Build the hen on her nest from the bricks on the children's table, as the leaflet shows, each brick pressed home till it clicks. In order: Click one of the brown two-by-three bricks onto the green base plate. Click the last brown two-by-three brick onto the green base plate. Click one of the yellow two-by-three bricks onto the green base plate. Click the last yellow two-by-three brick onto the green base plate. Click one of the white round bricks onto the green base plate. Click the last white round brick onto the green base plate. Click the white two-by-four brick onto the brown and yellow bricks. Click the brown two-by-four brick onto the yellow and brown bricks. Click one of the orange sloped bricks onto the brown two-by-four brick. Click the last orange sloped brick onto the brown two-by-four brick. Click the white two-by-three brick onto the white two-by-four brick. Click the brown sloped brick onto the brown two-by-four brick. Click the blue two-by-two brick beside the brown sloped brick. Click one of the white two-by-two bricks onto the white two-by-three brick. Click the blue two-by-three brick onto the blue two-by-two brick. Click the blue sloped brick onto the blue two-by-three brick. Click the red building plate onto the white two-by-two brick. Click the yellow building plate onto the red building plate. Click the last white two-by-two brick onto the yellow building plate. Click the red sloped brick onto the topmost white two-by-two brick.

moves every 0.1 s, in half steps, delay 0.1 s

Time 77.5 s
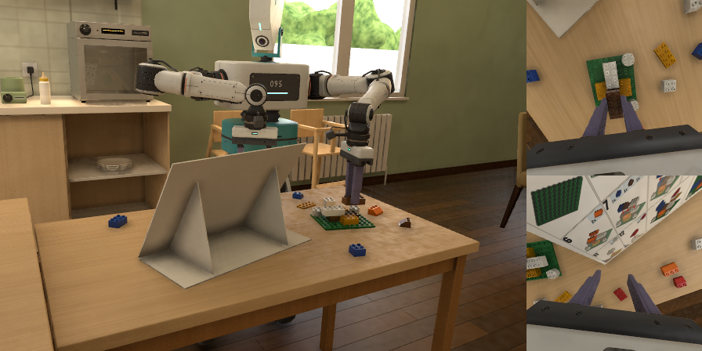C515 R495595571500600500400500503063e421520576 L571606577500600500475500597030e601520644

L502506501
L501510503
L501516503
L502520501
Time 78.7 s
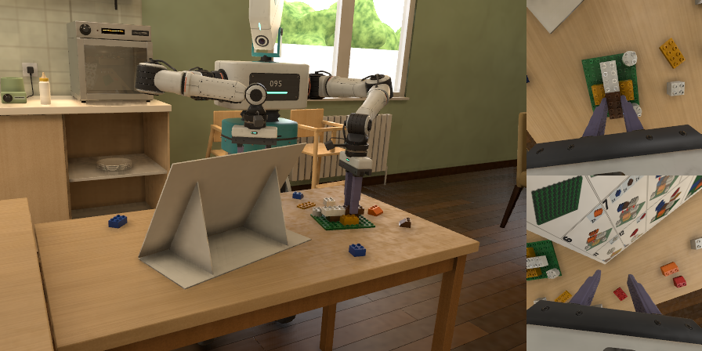C515 R495595572500600500400500503063e421520576 L571614578500600500475500597031e600525643

L500538500
hold
hold
L502520501
L502504501500500500516
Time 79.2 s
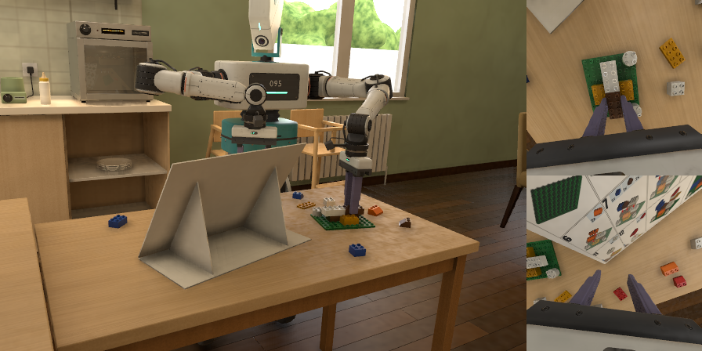C515 R495595572500600500400500503063e421520576 L571614578500600500475500597030e601525643

L502502501
hold
hold
L500500500
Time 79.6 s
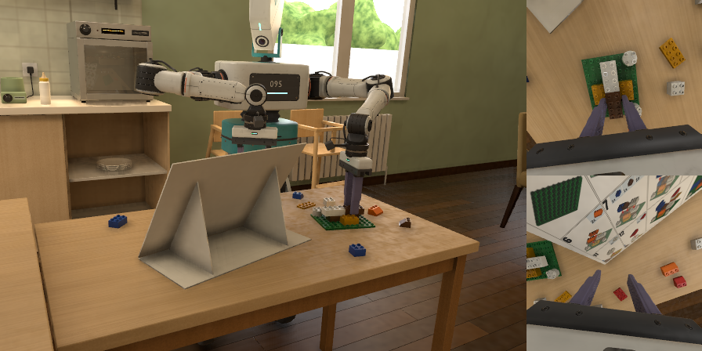C515 R495595571500600500400500503063e421520576 L571614578500600500475500597046e601525643

hold
R497502501500500500510 L500496500
R481506499500494500500 L503478502
R461510497500486500500 L513458506
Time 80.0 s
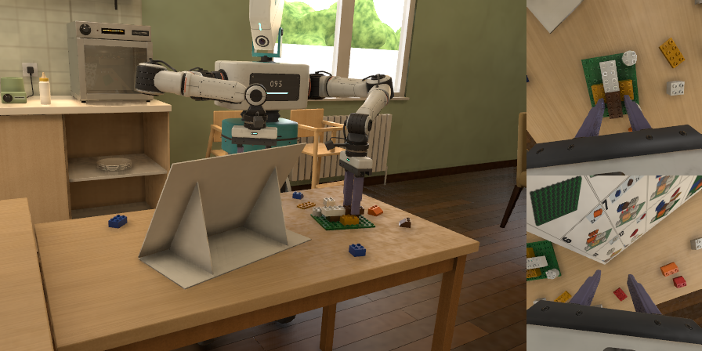C515 R494596571500600500400500501072e419521576 L572612578500600500475500597046e601523644

R433518498500476500500 L543450522
R410524496500468500500 L576456541
R399528496500466500500 L597468553e562474569
R394528495500464500500 L604478557e558482571
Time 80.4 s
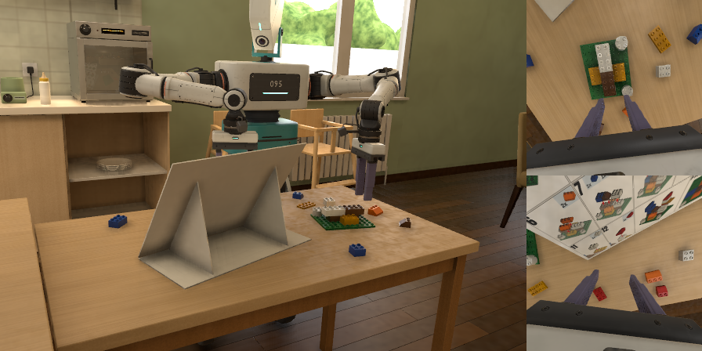C515 R475601570501600500402501479073e402525585 L587603586500600499475501597046e612517655

R394528495502464501500 L605482555502500501500e550488571
R401526495501466503500 L605484555e545496572
R417526496499472502500 L605484555e539500571
R436524497499478502500 L602484553e531498565
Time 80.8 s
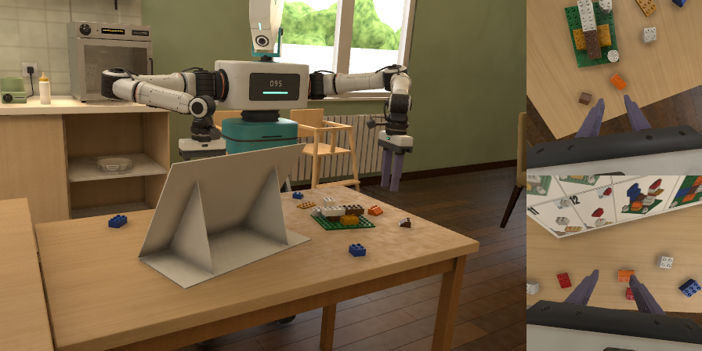C515 R454607569501600500410501455073e386528600 L610599599499600499475500597046e623516672

R459522496499486502500 L589486547
R480518498502492501500 L572490537
R491510499 L551492525
L532494517
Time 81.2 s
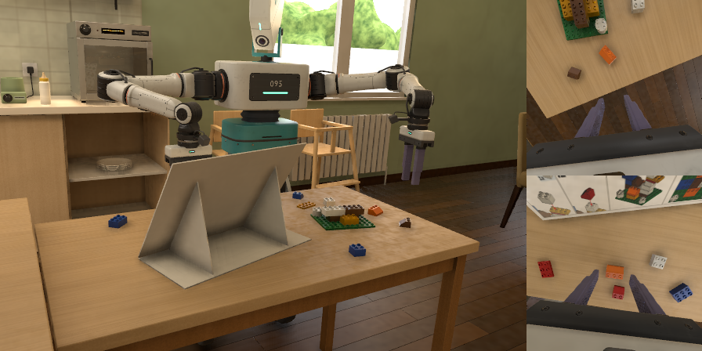C515 R448610569500600501414500449073e383529604 L626596607499600500475500597046e627516682

L516498509
hold
hold
L498500499
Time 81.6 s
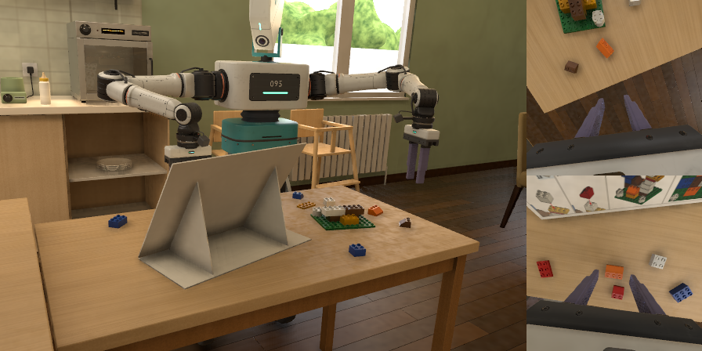C515 R448611569500600500414500449073e383529604 L629596608500600500475500597046e627516683

hold
hold
R500514500
R500528500
R500536500
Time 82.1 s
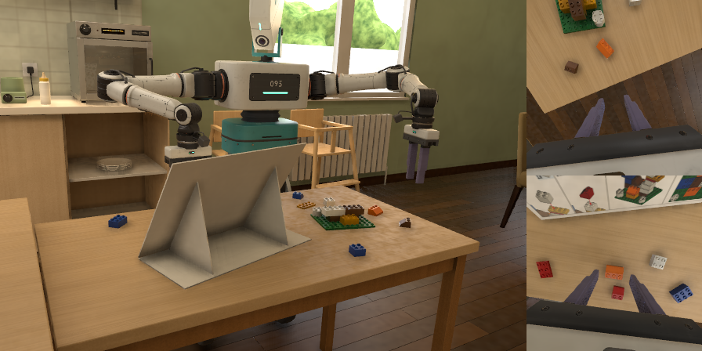C515 R448613569500600500414500449073e383529603 L628596608500600500475500597046e627516683

R502538501
R500530500498500499500
R500518500498500499460
R500508500500500500460
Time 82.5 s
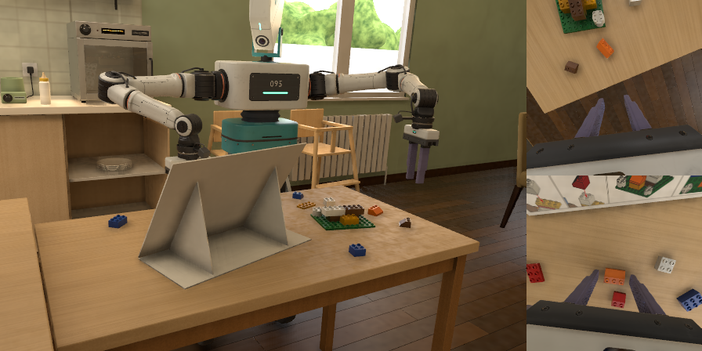C515 R448620569500600500414500449073e384530602 L628596608500600500475500597046e627516683

R500502500500500500460
R500500500500500500460
R500500500500500500460
R500500500500500500490
